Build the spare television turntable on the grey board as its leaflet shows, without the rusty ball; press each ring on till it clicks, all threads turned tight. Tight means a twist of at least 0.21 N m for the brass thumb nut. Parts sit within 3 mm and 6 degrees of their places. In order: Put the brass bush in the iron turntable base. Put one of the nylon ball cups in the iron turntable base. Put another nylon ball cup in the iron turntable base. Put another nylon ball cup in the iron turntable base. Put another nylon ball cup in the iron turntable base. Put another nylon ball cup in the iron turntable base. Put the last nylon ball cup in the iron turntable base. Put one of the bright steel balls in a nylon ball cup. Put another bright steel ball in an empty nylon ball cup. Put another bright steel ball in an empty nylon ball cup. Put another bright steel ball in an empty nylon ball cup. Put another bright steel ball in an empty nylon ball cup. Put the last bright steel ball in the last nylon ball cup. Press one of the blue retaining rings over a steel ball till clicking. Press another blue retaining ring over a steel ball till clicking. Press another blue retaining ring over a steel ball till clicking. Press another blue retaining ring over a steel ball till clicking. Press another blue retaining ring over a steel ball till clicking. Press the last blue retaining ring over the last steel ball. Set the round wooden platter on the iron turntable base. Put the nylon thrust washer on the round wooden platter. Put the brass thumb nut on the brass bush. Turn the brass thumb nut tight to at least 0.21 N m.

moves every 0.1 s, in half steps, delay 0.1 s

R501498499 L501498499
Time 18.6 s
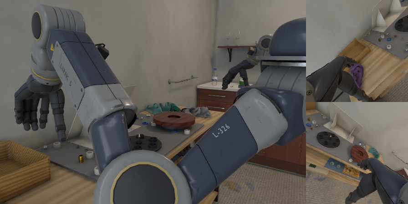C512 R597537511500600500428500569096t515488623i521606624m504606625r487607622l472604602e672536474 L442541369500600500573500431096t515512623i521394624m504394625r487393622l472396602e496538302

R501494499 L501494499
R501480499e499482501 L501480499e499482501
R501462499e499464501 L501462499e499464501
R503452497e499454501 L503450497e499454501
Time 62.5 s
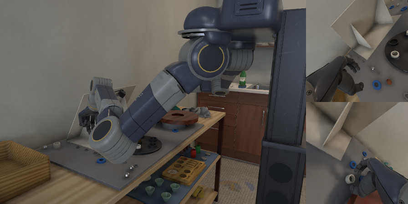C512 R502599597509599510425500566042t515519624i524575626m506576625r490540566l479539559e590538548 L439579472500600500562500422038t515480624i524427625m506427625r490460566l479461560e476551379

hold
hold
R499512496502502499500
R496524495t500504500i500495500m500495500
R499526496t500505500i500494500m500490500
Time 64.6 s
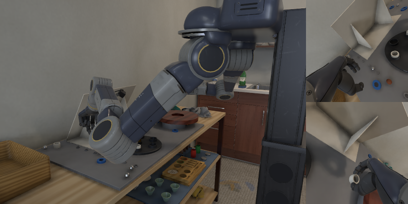C512 R501595565509599511426500567024t515526624i524565625m507566625r490541558l479540553e595545543 L439579472500600500562500422038t515480624i524427625m506427625r490460566l479461560e476551379

R498500377e484530479
R499500378e477528480
R500500390500498500500m499495499r499501499l500501499e474524482
R501502404
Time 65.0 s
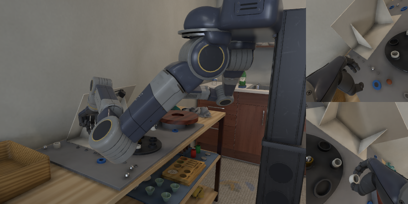C512 R500595540509599511426499567024t515526624i524565625m507566625r490542556l478541551e592551538 L438580472500600500562500422038t515480624i524427625m506427625r490460566l479461560e476551379

R500504420
R501506434
R501508452t500509498i500495499r500501500
R502508469i500496499m500496498
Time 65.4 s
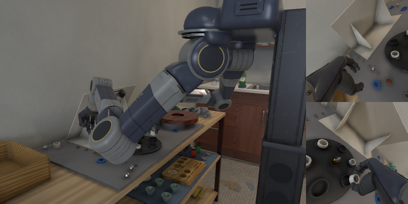C512 R500596526509599511425499566024t515526624i523565625m506566626r490542556l478542551e588555535 L438579472500600500562500422038t515480624i524427625m506427625r490460566l479461560e476551379

R501506484t500508498
hold
hold
R503500500t501510498m500495499
Rt501511498i499495499
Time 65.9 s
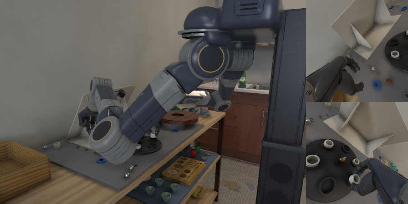C512 R500597524509599511425500566025t514526624i524565625m506566625r490543556l478542550e587556534 L438579472500600500562500422038t515480624i524427625m506427625r490460566l479461560e476551379

Rt501512497i499494499m500494498
R500500500
R499506498t501510498i499495499
R499512498t501508499i499496499m500495499
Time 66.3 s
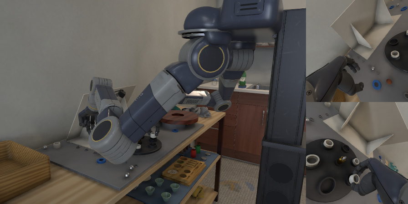C512 R500597524509599511425500566024t514526624i524565626m506566625r490543556l478542550e587556534 L438579472500600500562500422038t515480624i524427625m506427625r490460566l479461560e476551379

R500516500t501507499m500496499l500500501
R502514499i500497499r500500501e498498501
R502508499t501505499i500498499m500497499r500499502l501499502
Rt501504499m500498499r500499503l501499502
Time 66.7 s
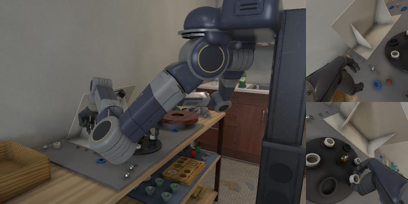C512 R500600524509599511425500567025t514525625i524565626m507566626r490543556l478542551e587557533 L438579472500600500562500422038t515480624i524427625m506427625r490460566l479461560e476551379

Rt501503499r500499503l501499503
Rt501504499r500499503
Rr500499501
Rt500502500i500499500m500499500r500500499l500500499
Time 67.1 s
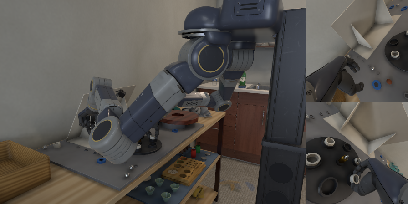C512 R500601524509599511425500566026t515525624i524565625m507566625r490542560l479540554e587557533 L438579472500600500562500422038t515480624i524427625m506427625r490460566l479461560e476551379

R502496499t500499500i500501500m500501500
Rt500498500i500502500m500502500
Rt500497500i500504500m500504500
Rt500496500i500505500m500505500
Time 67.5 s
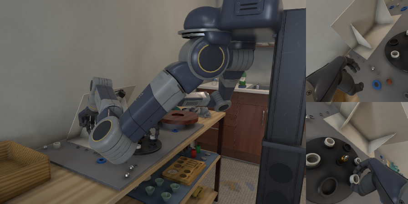C512 R500601524509599511425500566028t515523625i524566625m507567626r490541559l478540553e587556533 L438579472500600500562500422038t515480624i524427625m506427625r490460566l479461560e476551379

Rt500498500i500505500m500504500r500500502l500500502
Rl501498503
Rt500501500l501498503
Rr500500502l501499503
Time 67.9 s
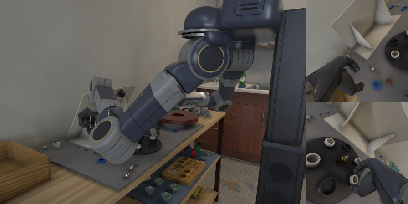C512 R500601524509599511425500566037t515520624i524572625m507572626r490541561l478540555e587556533 L438579472500600500562500422038t515480624i524427625m506427625r490460566l479461560e476551379

R502494499
R503470500r500500502
R508444511499504498500t500499500i500501500m500501500r500500502l500500501
R527434547495516496500r500500502l500500501
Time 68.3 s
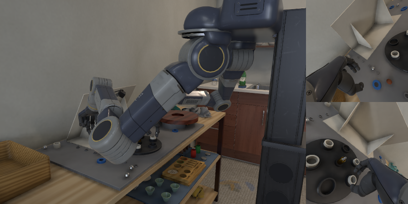C512 R500594525510599510426500567036t515521625i524572625m507572626r490541564l479539558e586555535 L438579472500600500562500422038t515480624i524427625m506427625r490460566l479461560e476551379

R548440584489526496500t500498500i500502500m500502500l500500501e533478520
R561460609485532496500r500499501e550478517
R567482617485536496500t500498500i500502500m500502500r500499501e555486507
R569494619485538496500e548490501
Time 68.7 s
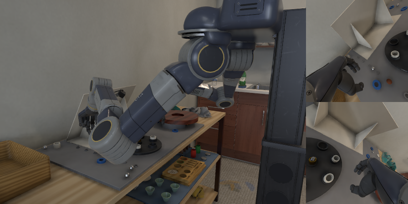C512 R512586546513599497444510582040t514519624i524574625m507575626r490541565l479539559e596552537 L439579472500600500562500422038t515480624i524427625m506427625r490460566l479461560e476551379

R567496620483538498500t501498500i500502500m500502500e538488501
R567498620484538499500e531486504
R569500619486538501500t500498500i500502500m500502500e523482508
R565500611487536502500e516480511
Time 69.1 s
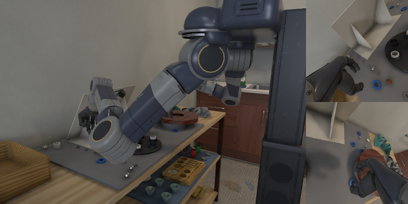C512 R527585572511598481469521593044t515517624i524577626m507577626r490540566l479539559e604549538 L438579472500600500562500422038t515480624i524427625m506427625r490460566l479461560e476551379

R558498601487532502500t500498500e506480515
R549500583490528503500e499482516
R539502566494522502500i500501500m500501500e497484512
R529502548496516501500e496486511
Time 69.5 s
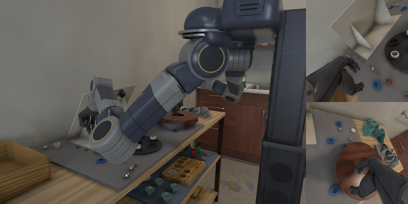C512 R537586589505596471488529595047t515516624i524577625m507578626r490540566l479539559e605546540 L439579472500600500562500422038t515480624i524427625m506427625r490460566l479461560e476551379

R520502530497512500500
R510500513
R504498502501502502500
hold
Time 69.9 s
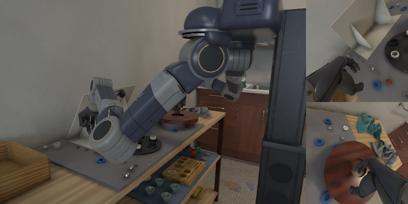C512 R540586596502595469494531595048t515516624i524578625m507578626r490540566l479539559e604544542 L439579472500600500562500422038t515480624i524427625m506427625r490460566l479461560e476551379

hold
hold
hold
R500516497
R499532496
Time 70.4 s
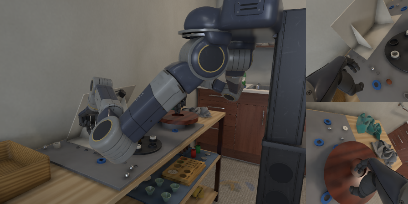C512 R540587596502595469494531595048t515516624i524578625m507578626r490540566l479539559e605544541 L439579472500600500562500422038t515480624i524427625m506427625r490460566l479461560e476551379

R498532491
R496524485
R495514476
R492504469
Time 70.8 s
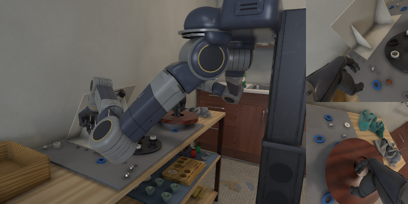C512 R539593594502595469494531595048t515516624i524578625m507578626r490540566l479539559e604547539 L439579472500600500562500422038t515480624i524427625m506427625r490460566l479461560e476551379

R490500463
R490498463e502504496
R491498464i499497500
R492498466
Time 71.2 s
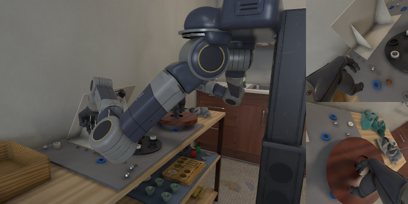C512 R537594587502595470494530595049t515516624i524580626m507578626r490540566l479539559e605549537 L439579472500600500562500422038t515480624i524427625m506427625r490460566l479461560e476551379

R491498464
R491498464
R492498463i500497500
R491498464
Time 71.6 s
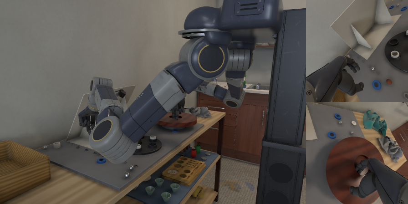C512 R535593579502595470494530595048t515516624i523580626m507578626r490540566l479539559e605552534 L439579472500600500562500422038t515480624i524427625m506427625r490460566l479461560e476551379

R491500464i501496499
R491500464
R491498464
R491498464e497502500
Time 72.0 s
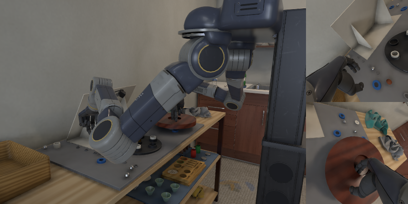C512 R533594571502595469494531595048t515516624i524578625m507578626r490540566l479539559e605555532 L439579472500600500562500422038t515480624i524427625m506427625r490460566l479461560e476551379

R490498467e497500500
R494494472
R500484490
R504472512
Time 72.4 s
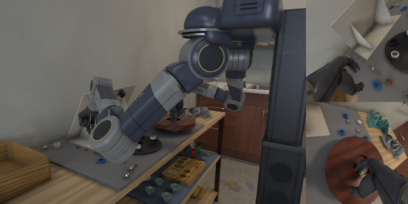C512 R531593566502595469494531595048t515516624i524578625m507578626r490540566l479539559e605555532 L439579472500600500562500422038t515480624i524427625m506427625r490460566l479461560e476551379

R507460532502502499500i499500501
R507456550504508499500i500502501
R507468580510514500500
R506482605514520499500i500501500e484466535
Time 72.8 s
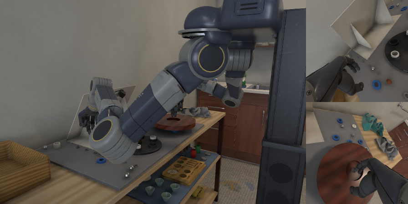C512 R532585578501596473500527596048t515516624i524578626m507578626r490540566l479539559e603549537 L439579472500600500562500422038t515480624i524427625m506427625r490460566l479461560e476551379

R509490618517522500500e478462537
R509492623517522500500e471464534
R509492623519522498500e462462533
R507490620519524498500e455460534
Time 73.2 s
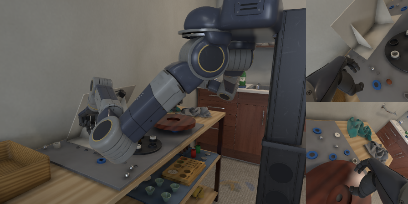C512 R534583602498598483514517597048t515516624i524578626m507578626r490540566l479539559e599543543 L439579472500600500562500422038t515480624i524427625m506427625r490460566l479461560e476551379

R507490612518522497500e448458531
R507492602515520496500e442458526
R506492588515516496500e443460520
R505494574513514498500
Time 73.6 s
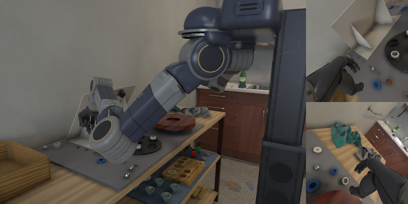C512 R535582627499600493530507595048t515516624i524578626m507578626r490540566l479539559e588534550 L438579472500600500562500422038t515480624i524427625m506427625r490460566l479461560e476551379

R505496556510512497500
R504496539508508497500
R503496520
R504496505503502500500
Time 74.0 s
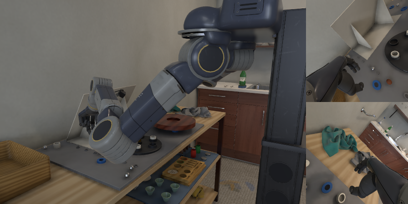C512 R536581639501600499537501593048t515516624i524578626m507578626r490540566l479539559e576527553 L438579472500600500562500422038t515480624i524427625m506427625r490460566l479461560e476551379

hold
hold
hold
hold
R499500488500474500500
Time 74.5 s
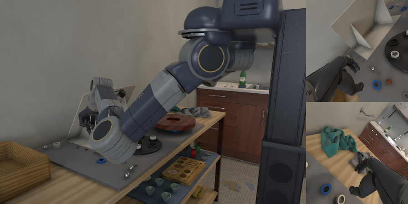C512 R536581639500600500537500593048t515516624i524578626m507578626r490540566l479539559e577527553 L439579472500600500562500422038t515480624i524427625m506427625r490460566l479461560e476551379

R498500481500448500500i500499500m499499500
R503498478501440502500
R502498476501440502500t500502500e562524489
R500502477500440500500t500501500e552514489
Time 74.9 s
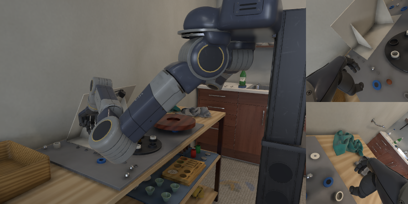C512 R535582636500600500507500600047t515516624i524578626m506578626r490540566l479539559e587532551 L439579472500600500562500422038t515480624i524427625m506427625r490460566l479461560e476551379

R498506477500438500500t500501500i500499500m500499500
R498506477501438502500
R500508477501440502500
R502510479500440500500
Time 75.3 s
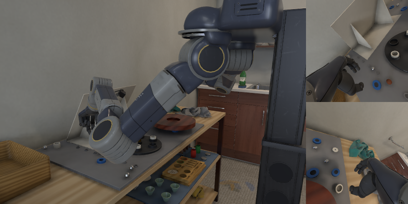C512 R535583631500600500462500592045t515517625i524577626m506577626r490540566l479539559e597536548 L438579472500600500562500422038t515480624i524427625m506427625r490460566l479461560e476551379

R502514479500438500500t500501500
R500522477500438500500
R500530477500440500500i500499500m500499500
R499538478500448500500
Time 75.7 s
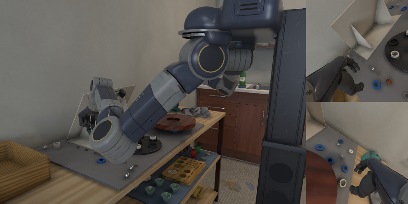C512 R535587627500600500425500566045t515517625i524577626m506577626r490540566l479539559e599538547 L439579472500600500562500422038t515480624i524427625m506427625r490460566l479461560e476551379

R500546483501456502500
R500546487500472500500
R500538493500486500500
R502520496
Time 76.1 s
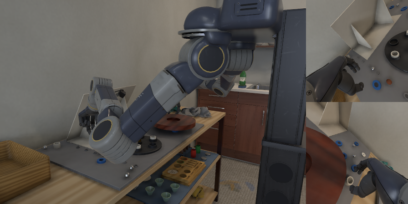C512 R535598624500600500408500538044t515517625i524576626m506576626r490540566l479539559e592539547 L439579472500600500562500422038t515480624i524427625m506427625r490460566l479461560e476551379

hold
hold
hold
hold
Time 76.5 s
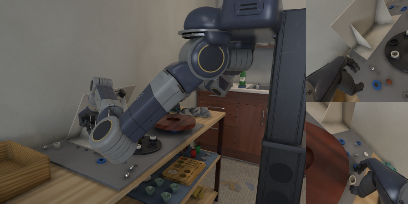C512 R535599624499600500407499537044t515517625i524576626m506576626r490540566l479539559e592539547 L439579472500600500562500422038t515480624i524427625m506427625r490460566l479461560e476551379

hold
R499496496
hold
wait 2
R500512497
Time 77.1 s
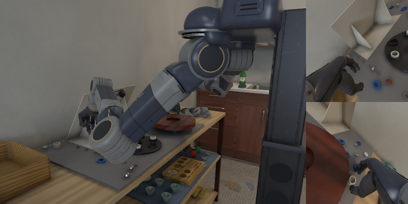C512 R535599624500600500407500537044t515517625i524576626m506576626r490540566l479539559e592539547 L439579472500600500562500422038t515480624i524427625m506427625r490460566l479461560e476551379

R499524498t500504500i500495500m500495500
R499526498t500511500i500494500
R500518497i500494500m500494500
R502510496500500497500t500505500i500494500m500494500
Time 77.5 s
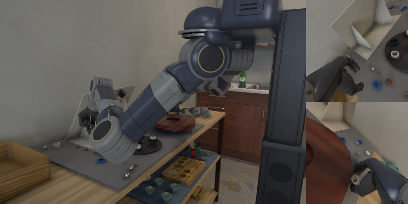C512 R534604624499600500407500537032t515524625i524571626m506571626r490540566l479539559e589539547 L439579472500600500562500422038t515480624i524427625m506427625r490460566l479461560e476551379

Ri500498500m500499500
Rt500505499i500497499m500497499r500500499
Rt501510497i499496498m500496498r500500497l501501498
Rt501511497i499495499m500495498
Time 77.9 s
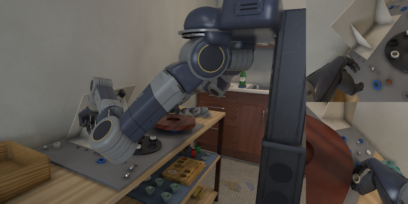C512 R535605624501600500407501537025t515527624i524567625m506568625r490540565l479539559e589539547 L439579472500600500562500422038t515480624i524427625m506427625r490460566l479461560e476551379

Rr500500497l501500497
R500492497i499494499m500495499r500500497l500500498
R499466496m500494498l500500498e515492504
R497436492r500500497l500500498e531488504
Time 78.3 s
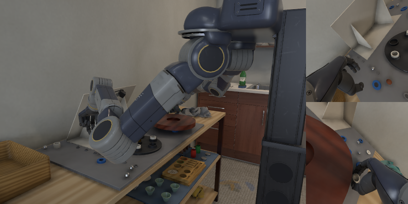C512 R535604624501600500407501537024t516529624i523567625m506568625r490540561l479539556e589539547 L439579472500600500562500422038t515480624i524427625m506427625r490460566l479461560e476551379

R486410475e542492499
R474398455t500510498r500501497l500501498e542496496
R455414429e534506489
R438442407498500501500e522514486
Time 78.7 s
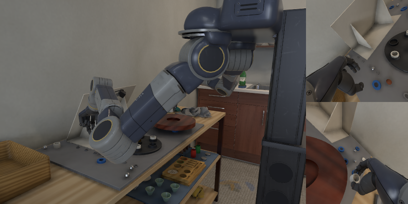C512 R530585618501600501407500537024t515528624i523567625m506567625r490541558l479540553e598538547 L439579472500600500562500422038t515480624i524427625m506427625r490460566l479461560e476551379

R428470394i500495499m500495499r500501498l500501498e510522483
R427488392e498526484
R426496391e489526486
R426498391t501509498r499501499l500501500e482522489
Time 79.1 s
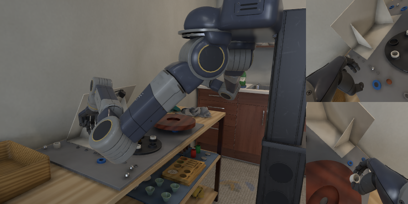C512 R515580595500600500407500537024t515528624i524567625m506568626r490542556l478541551e601543543 L439580472500600500562499422038t515480624i524427625m506427625r490460566l479461560e476551379

R426498391t501508498i499496499m500496498l500501500e474518492
R427498392t501507498e465516494
R427498392m500497499r500501500e458514497
R427498392t500508498e449512498
